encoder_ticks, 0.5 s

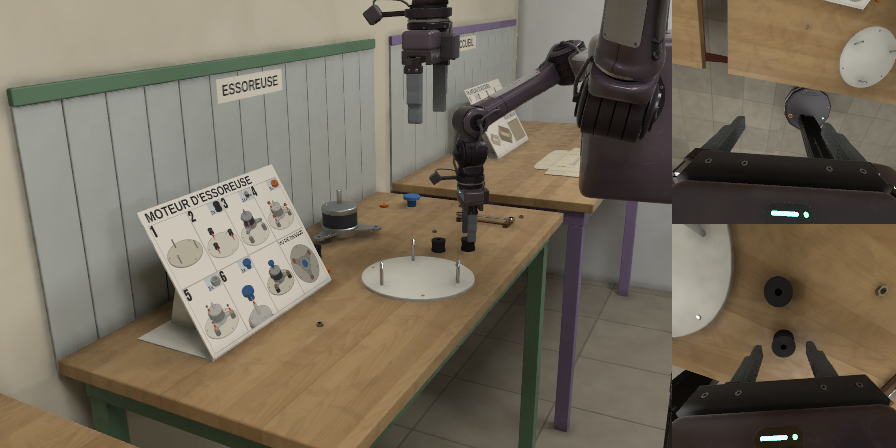R joints 93 61 -118 103 -64 -5 105, 430 -317 46, 0 0 -100, 43 -90 0, 62. L joints 10 147 19 120 -76 62 133, 343 294 452, 0 0 -100, 0 -100 0, 110. Torso joints 797. Base. Camera 5 1335 619, 41 -86 -31, -90 -43 -3
3101,2747,702,3222,1317,1997,3241,62,2163,3717,2264,3411,1182,2754,3563,110,797,0,0,2048

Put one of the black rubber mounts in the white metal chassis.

3082,2726,672,3199,1365,1989,3236,62,2165,3724,2263,3405,1178,2762,3554,110,793,0,0,2048
